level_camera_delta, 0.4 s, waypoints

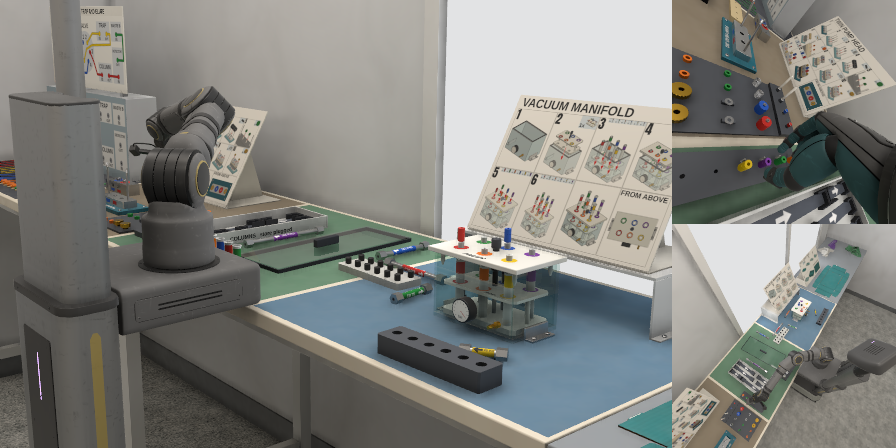R -406 455 2244, 0 100 0, 12 0 99, 13, tips 13 21 104, 13 58 105, 6 36 62. Base. Camera 553, 0 23 97, 100 0 0

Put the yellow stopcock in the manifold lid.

R490562501501500500500t500500500i500500500m500500500 B500500500
